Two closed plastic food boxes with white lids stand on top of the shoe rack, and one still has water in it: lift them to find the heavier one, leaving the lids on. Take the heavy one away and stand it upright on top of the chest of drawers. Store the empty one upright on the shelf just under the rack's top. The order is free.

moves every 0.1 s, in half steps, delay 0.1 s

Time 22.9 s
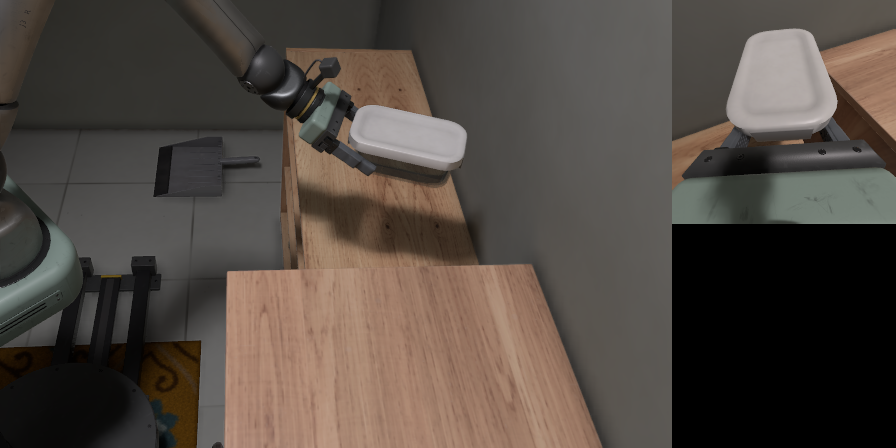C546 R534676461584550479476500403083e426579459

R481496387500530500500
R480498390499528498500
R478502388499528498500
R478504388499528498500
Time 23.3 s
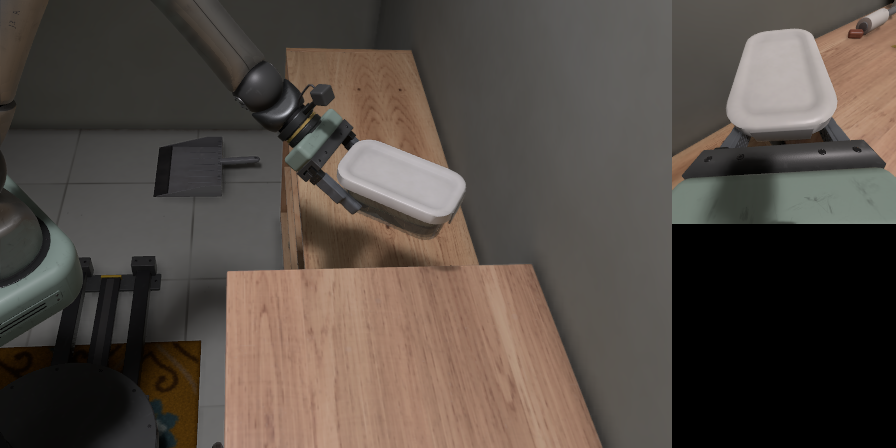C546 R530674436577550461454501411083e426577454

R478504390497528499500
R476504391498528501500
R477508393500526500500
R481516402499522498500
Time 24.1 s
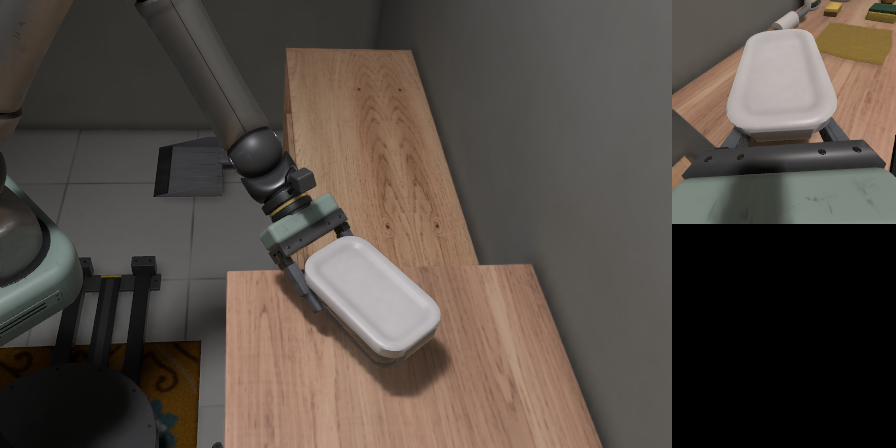C546 R521683390558550436426500433083e439581448

R498532477
R497518488500500500500
hold
hold
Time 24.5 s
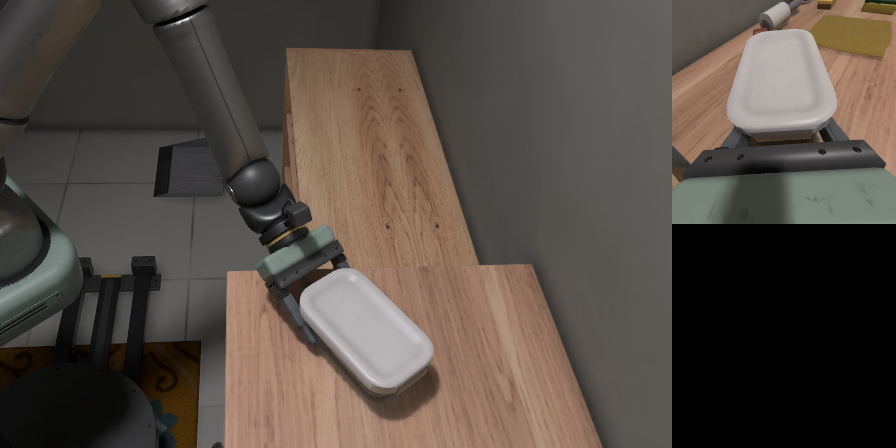C546 R521689386557550435425500434083e443584447

R501498502
hold
hold
R500500500
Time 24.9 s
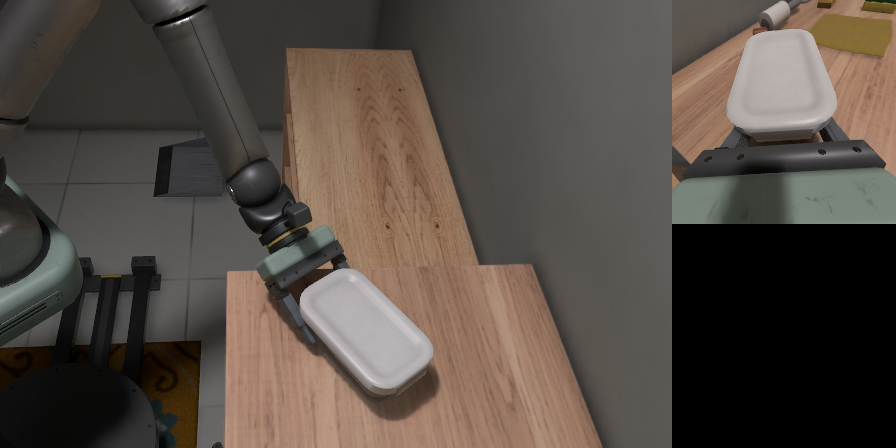C546 R521689386557550435425500434083e443584447

R500506500497500499500
R500510500
R500510500
R500508500
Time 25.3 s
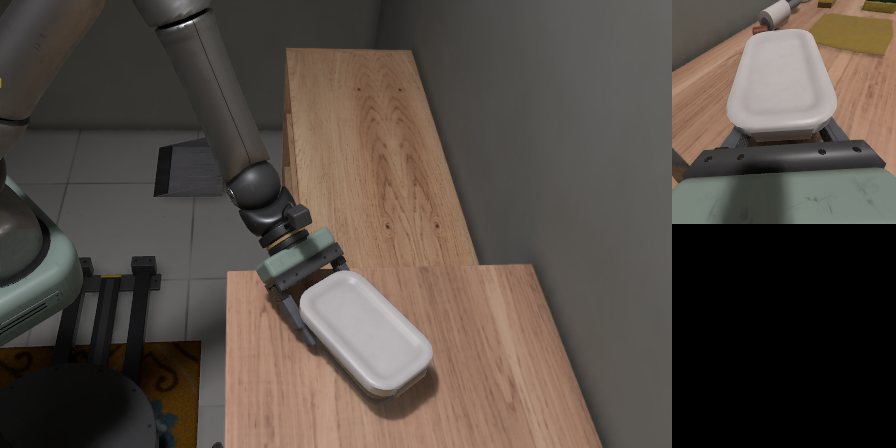C546 R521690386557550435425500434083e444585448

R500508500
R500510500
R498512501
R500500500500500500500
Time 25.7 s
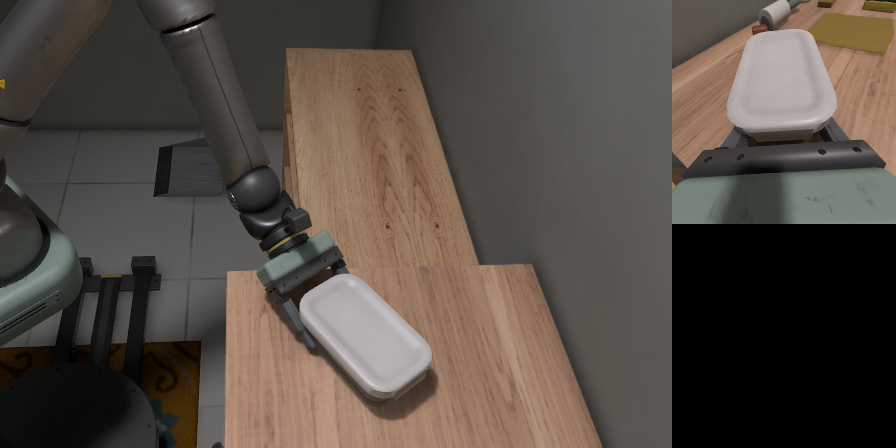C546 R521692386557549434425500434083e446586448

hold
hold
hold
hold
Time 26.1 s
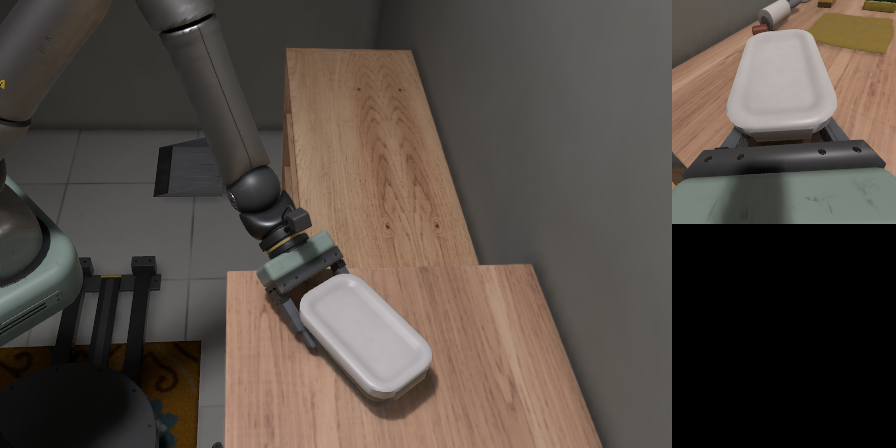C546 R521692386557549434425500434083e445586448

hold
R500500500503500501527
hold
hold
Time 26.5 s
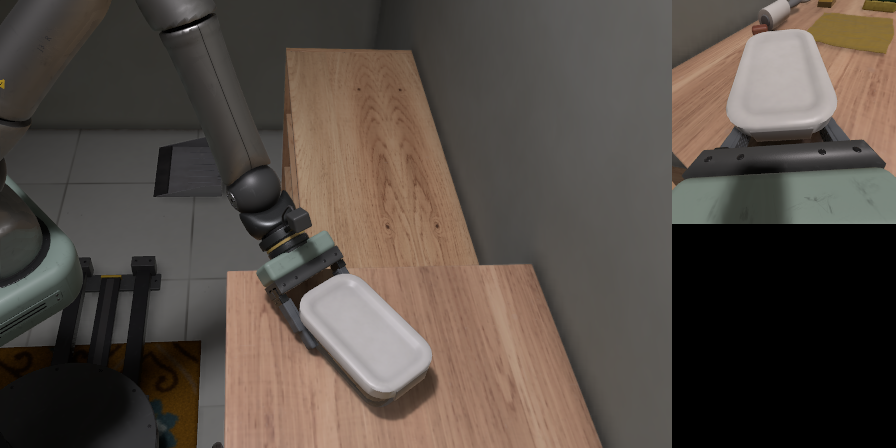C546 R521692386557550435425500434101e445586448

hold
R496498506
R483494517
R468488534
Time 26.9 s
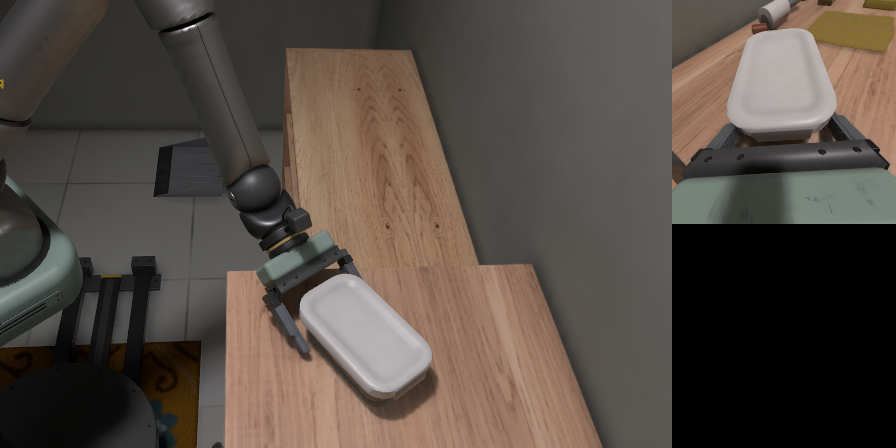C546 R520691387557550435425500434110e444585448

R454480553
R445470562
R442460566
R446450560
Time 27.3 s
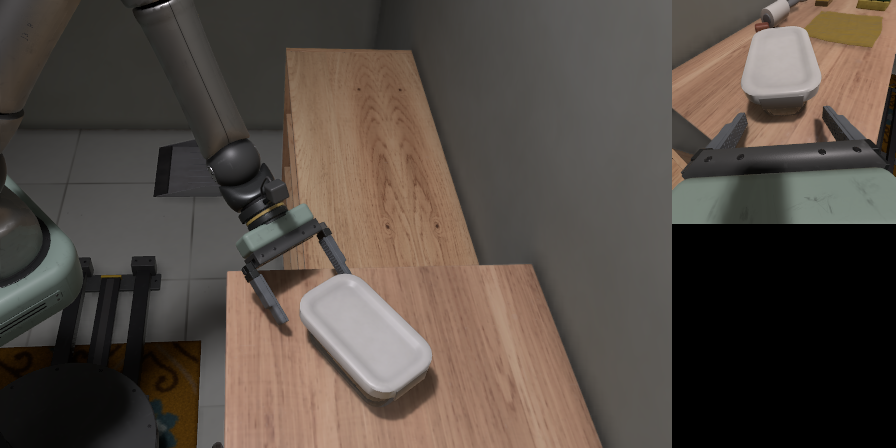C546 R511687397557550435425500434110e434580450

R458436547
R470434533
R480448521
R490468513
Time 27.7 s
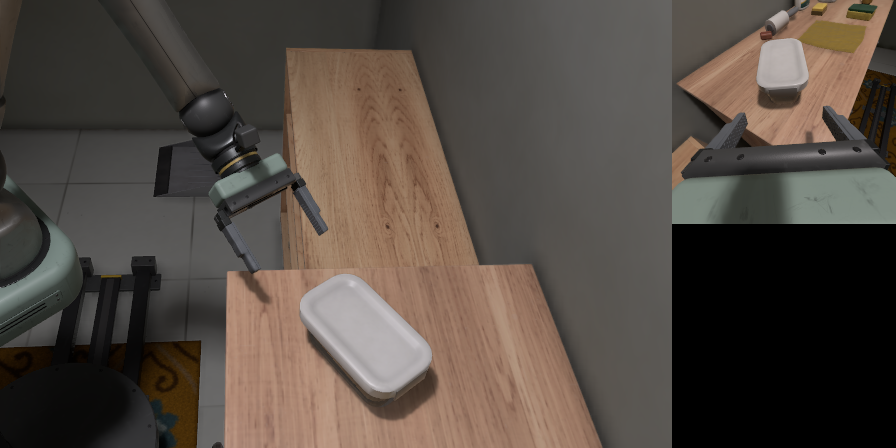C546 R501674408557550435425500434110e417570443

R497486503
hold
hold
hold
